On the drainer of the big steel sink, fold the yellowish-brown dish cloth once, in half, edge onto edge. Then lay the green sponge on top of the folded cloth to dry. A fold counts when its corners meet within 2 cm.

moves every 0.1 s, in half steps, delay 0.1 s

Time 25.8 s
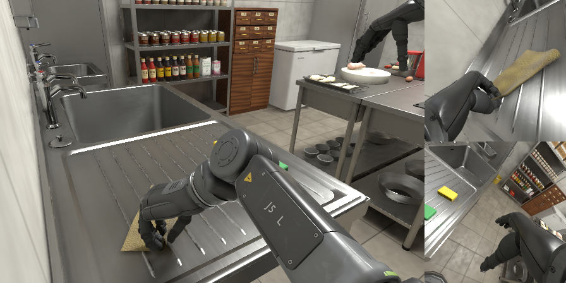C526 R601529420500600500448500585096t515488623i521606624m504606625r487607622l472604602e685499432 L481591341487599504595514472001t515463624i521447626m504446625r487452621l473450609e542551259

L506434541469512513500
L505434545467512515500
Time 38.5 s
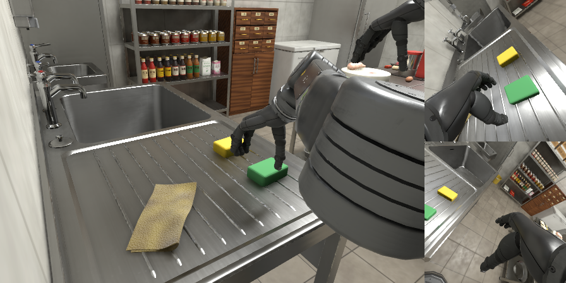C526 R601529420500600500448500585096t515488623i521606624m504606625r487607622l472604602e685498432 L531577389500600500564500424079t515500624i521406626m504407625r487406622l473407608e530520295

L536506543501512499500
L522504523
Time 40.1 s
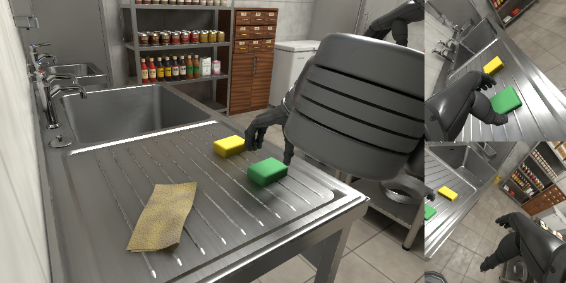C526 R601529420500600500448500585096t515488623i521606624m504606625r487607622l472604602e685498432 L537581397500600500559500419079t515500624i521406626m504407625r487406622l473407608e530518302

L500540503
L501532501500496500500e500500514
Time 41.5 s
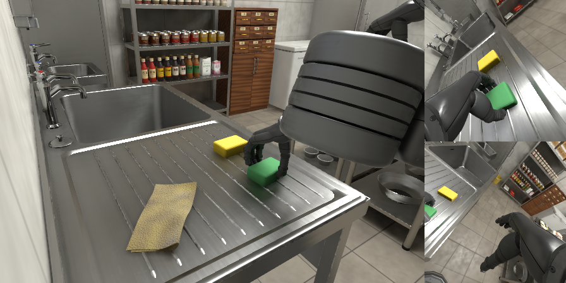C526 R601529420500600500448500585096t515488623i521606624m504606625r487607622l472604602e685498432 L537590397501600500561500421053t515488625i521419626m504420626r487420621l473421609e530518305

Lt500496500
Lt500495500
Lt500498500r500502500l500502500
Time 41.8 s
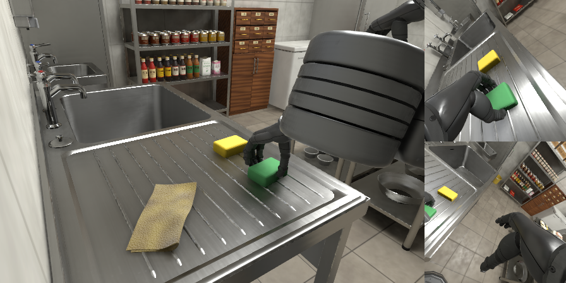C526 R601529420500600500448500585096t515488623i521606624m504606625r487607622l472604602e685498432 L537590397501600500561500421051t515488625i521422626m504422626r487422622l473421609e530518305

Lt500494499i500504499m500502499r500506500l500506500
Lt500490499i500506499m500504499r500506500
hold
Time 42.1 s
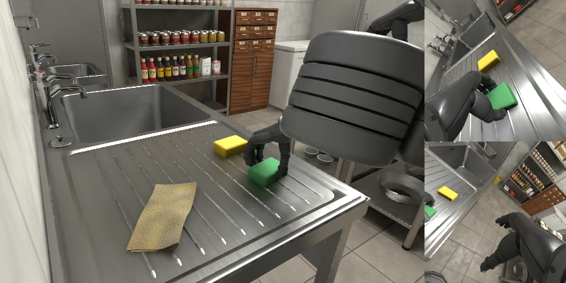C526 R601529420500600500448500585096t515488623i521606624m504606625r487607622l472604602e685498432 L537590397501600500561500421049t516487624i521423626m504423625r487425622l473424609e530518305

Lt500491499i500505499r500504500l500502500
L503486500t500492499i500505499m500503499r500504500l500502500
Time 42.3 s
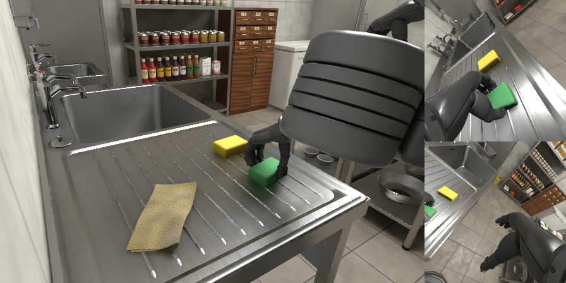C526 R601529420500600500448500585096t515488623i521606624m504606625r487607622l472604602e685498432 L537590397501600500561500421045t516485624i521425625m504425625r487427622l473426609e530518305

L503462500t500494500i500504500m500503500l500502500
L503442500t499496500r500504499l500502500
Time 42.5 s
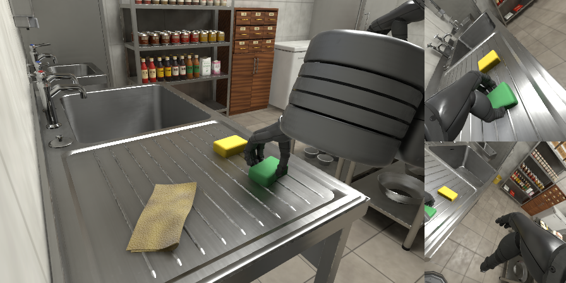C526 R601529420500600500448500585096t515488623i521606624m504606625r487607622l472604602e685498432 L537589398501600500561500421043t516484624i521426625m504425625r487428622l472428609e530518305

L501432499i500502500l500502500
L503444497t499496500r500504500l500502500
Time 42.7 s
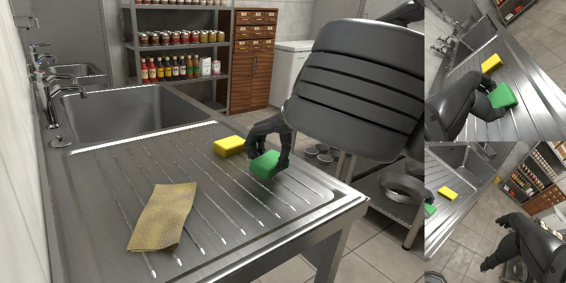C526 R601529420500600500448500585096t515488623i521606624m504606625r487607622l472604602e685498432 L537582398501600500561500421043t516485625i520426625m504426625r487429622l472429609e531515303

L501466499
L503490500t499496500
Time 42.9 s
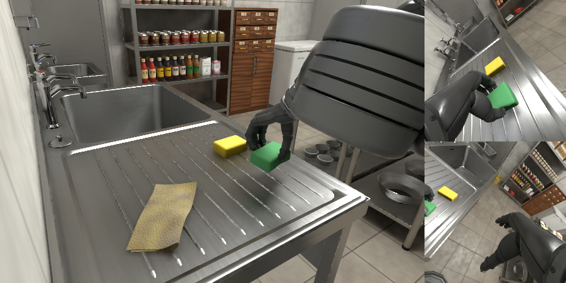C526 R601529420500600500448500585096t515488623i521606624m504606625r487607622l472604602e685498432 L537578397501600500561500421044t516485625i521426625m504426625r487430622l472430609e531514303

Lt499496499
hold
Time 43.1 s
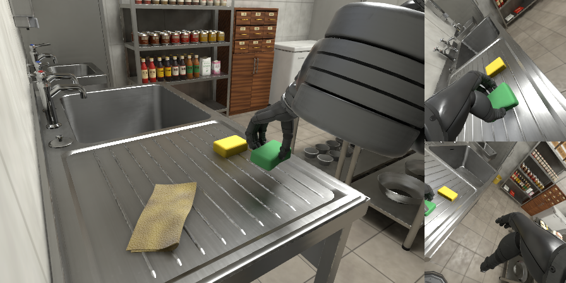C526 R601529420500600500448500585096t515488623i521606624m504606625r487607622l472604602e685498432 L537578397501600500561500421045t516486625i521426625m504427625r487431622l472430609e531513303

hold
L504496499t499496500
L504496499
L504496499
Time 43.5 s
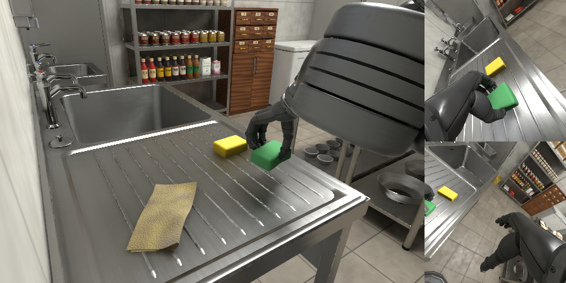C526 R601529420500600500448500585096t515488623i521606624m504606625r487607622l472604602e685498432 L537578397501600500561500421046t516487625i521426625m504427625r487431622l472430609e531513303

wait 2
L482490487
L460484472
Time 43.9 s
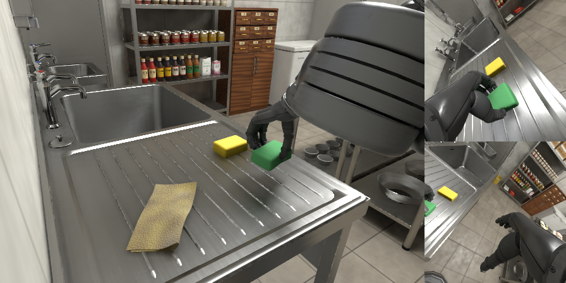C526 R601529420500600500448500585096t515488623i521606624m504606625r487607622l472604602e685498432 L537578397501600500561500421046t516488625i521426625m504427625r487431622l472430609e531513303

L435480457501496501500
L425482450500492500500
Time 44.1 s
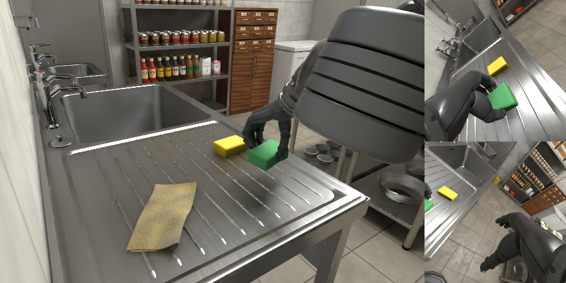C526 R601529420500600500448500585096t515488623i521606624m504606625r487607622l472604602e685498432 L534576395500600500561500421046t516488625i521426625m504427625r487431622l472430609e531514299

L421486449499480501500e498534449
L422494450499468501500e500528462
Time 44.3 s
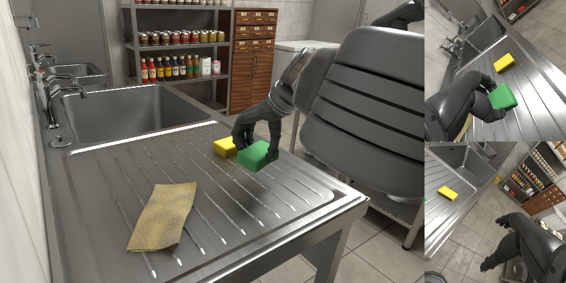C526 R601529420500600500448500585096t515488623i521606624m504606625r487607622l472604602e685498432 L526575391500600501563500423046t516488625i521426625m504427625r487431622l472430609e531517293

L425500453499460501500
L425500453500460500500
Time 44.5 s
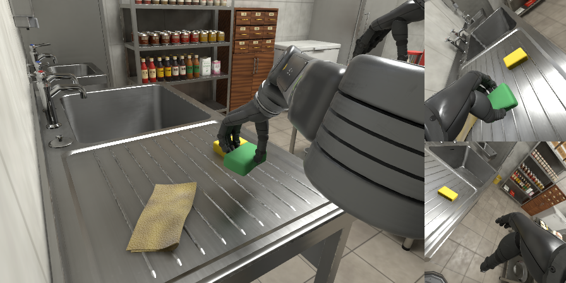C526 R601529420500600500448500585096t515488623i521606624m504606625r487607622l472604602e685498432 L518574386500600500570500429046t516488625i521426625m504427625r487431622l472430609e531520289

L425500453500460500500
L423500451501458501500
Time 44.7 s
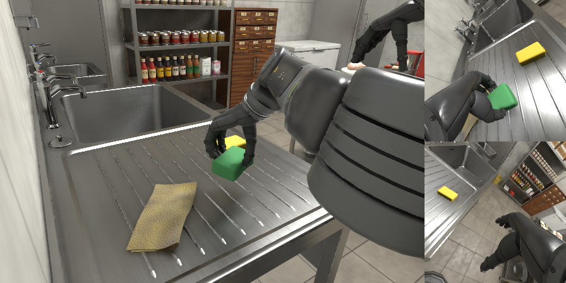C526 R601529420500600500448500585096t515488623i521606624m504606625r487607622l472604602e685498432 L511575381501600500579500439046t516488625i521426625m504427625r487431622l472430609e531522287

L423502451499458501500
L423502451499460501500
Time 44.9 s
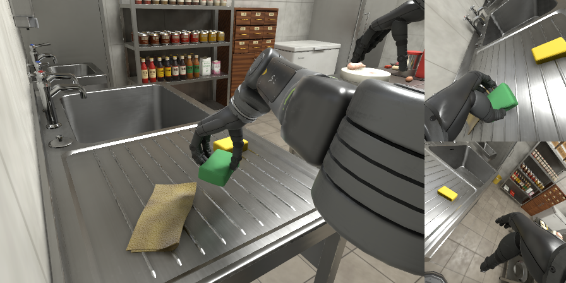C526 R601529420500600500448500585096t515488623i521606624m504606625r487607622l472604602e685498432 L503575377501600500587500451046t516488625i520426625m504427625r487431622l472430609e531523285

L425500453499460501500
L428500453499460501500
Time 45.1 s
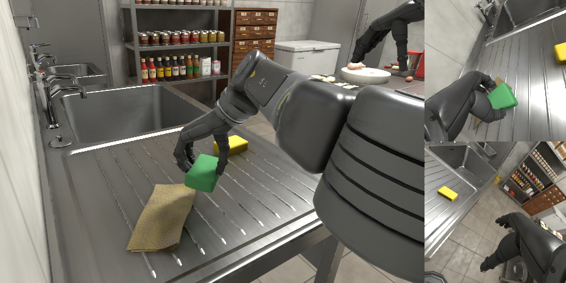C526 R601529420500600500448500585096t515488623i521606624m504606625r487607622l472604602e685498432 L495576372501600500593500463046t516488625i521426625m504427625r487431622l472430609e531523284

L429502454500460503500e496510507
L436510459500464503500e496510507
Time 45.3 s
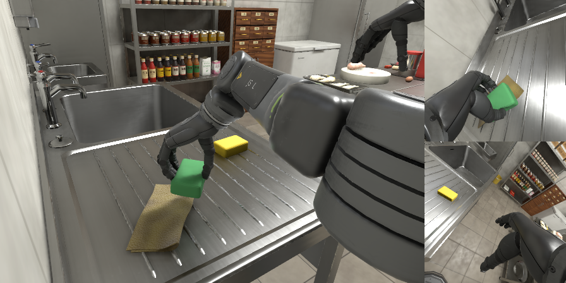C526 R601529420500600500448500585096t515488623i521606624m504606625r487607622l472604602e685498432 L487576367501600500597499477046t516488625i521426625m504427625r487431622l472430609e531523284

L455528471500476500500
L478540485500488500500
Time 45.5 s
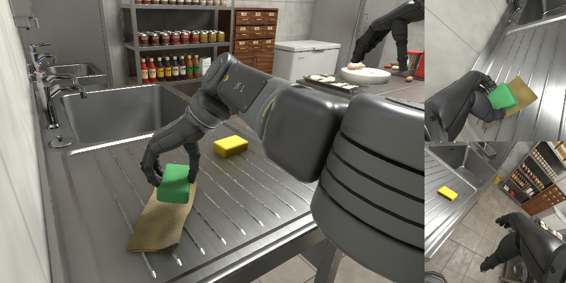C526 R601529420500600500448500585096t515488623i521606624m504606625r487607622l472604602e685498432 L481577363500600500599500489046t516488625i521426625m504427625r487431622l472430609e531525285

L494546494
L501542499
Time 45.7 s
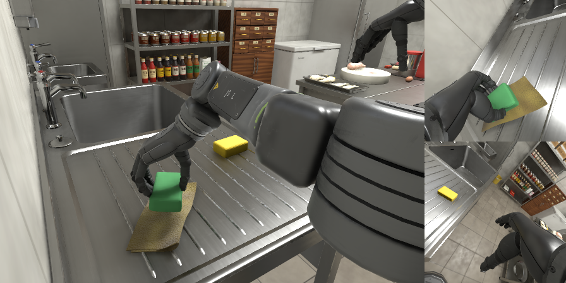C526 R601529420500600500448500585096t515488623i521606624m504606625r487607622l472604602e685498432 L477582361501600500600500494046t516488625i521426625m504427625r487431622l472430609e530526286

L503532500
L504526499
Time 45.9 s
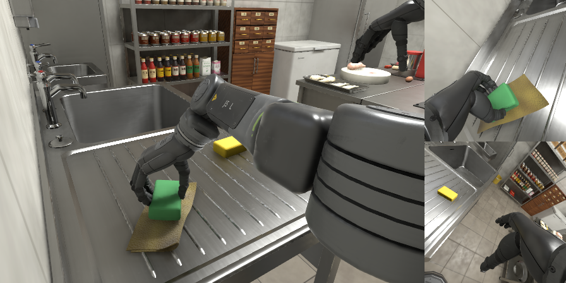C526 R601529420500600500448500585096t515488623i521606624m504606625r487607622l472604602e685498432 L477586361500600500600500495046t516488625i521426625m504427625r487431622l472430609e530526286

L503514500
hold
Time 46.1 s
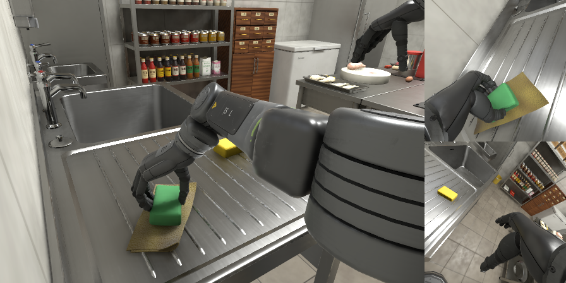C526 R601529420500600500448500585096t515488623i521606624m504606625r487607622l472604602e685498432 L477588361500600500600500494046t516488625i521426625m504427625r487431622l472430609e530527286

hold
hold
